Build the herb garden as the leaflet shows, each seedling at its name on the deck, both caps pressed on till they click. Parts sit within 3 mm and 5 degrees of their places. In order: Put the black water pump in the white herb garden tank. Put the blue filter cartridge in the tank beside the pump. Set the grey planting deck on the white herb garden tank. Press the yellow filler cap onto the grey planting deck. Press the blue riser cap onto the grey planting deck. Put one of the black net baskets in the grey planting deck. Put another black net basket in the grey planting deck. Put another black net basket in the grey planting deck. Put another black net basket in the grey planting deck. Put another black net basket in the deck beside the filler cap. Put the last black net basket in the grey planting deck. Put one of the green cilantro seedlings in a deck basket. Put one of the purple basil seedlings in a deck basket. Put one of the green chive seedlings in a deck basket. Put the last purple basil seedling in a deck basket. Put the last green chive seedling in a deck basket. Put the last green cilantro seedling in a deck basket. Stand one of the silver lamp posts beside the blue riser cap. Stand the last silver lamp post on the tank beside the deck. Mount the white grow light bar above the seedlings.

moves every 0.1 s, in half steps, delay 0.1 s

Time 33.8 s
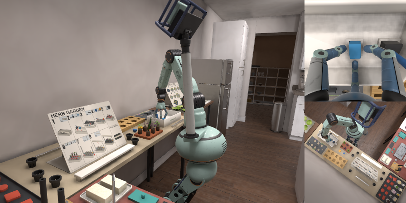C511 R519614668505600498411503455049t500467646i528516646m473515646e535480623

hold
R500478500t500504500i495497500m504498500
R498450504500504500500
R492424521502518500500t500504500i495497500m504497500
R484416545502534500500t500504500m503498500
R466434576500544502500t500503499i495497498m505497498
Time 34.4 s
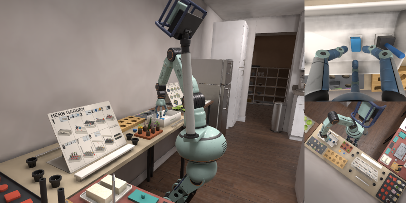C511 R518604670505600498408504461042t500471646i524514647m475514647e538476618

R450462600500548502500t500502500i499500500m501499500
R439486610502548502500t500504499i494496498m506497498
R433500609502548502500t500500501i501501501m499501501
R431508609504548502500t500502500i496498499m504498499
R435514609504546502500t500499501i503502501m497502501
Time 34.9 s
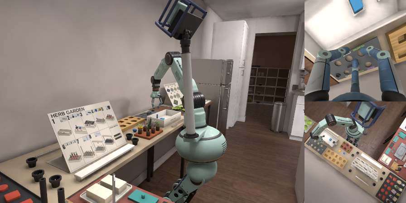C511 R505594696503600498400503504031t500475646i519511646m480511645e534486630

R443522610504546504500
R456534601504544504500
R475546570504538502500
R489550539504528502500
R497532518504514502500
